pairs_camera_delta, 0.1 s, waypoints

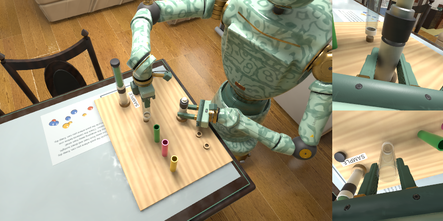R -80 -38 843, -2 54 84, 36 79 -50, 33. L 66 0 934, -97 -14 22, 24 -81 53, 33. Base. Camera 1568, 2 -54 -84

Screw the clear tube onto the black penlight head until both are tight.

R: position x=+23 y=-19 z=-28 rotation rx=+0.2 ry=-4.6 rz=-7.2 grip=-4 | L: position x=+1 y=+0 z=+0 rotation rx=-0.1 ry=+0.5 rz=-0.4 grip=-8 | base forward=+0 left=+0 turn_left=+0.0
